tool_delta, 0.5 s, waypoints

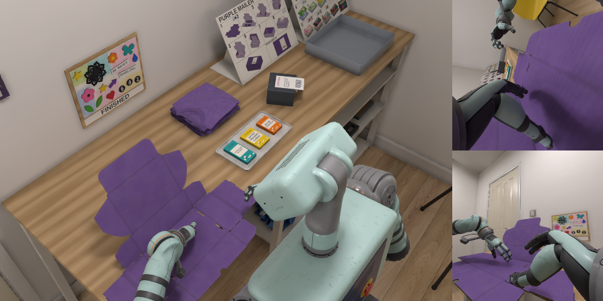R 92 1096 793, -69 44 -57, -71 -54 44, 52, tips 13 7 104, 18 72 105, 3 71 105. L -133 1150 706, -30 89 34, -67 6 -74, 81, tips 13 11 103, 18 -89 104, 3 -89 105. Base. Camera 1974, 0 73 68, 100 0 0

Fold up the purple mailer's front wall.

R529447533501484460499t500500500i500500500m500500500 L496502502498522498500t499500500i500500500 B500500500
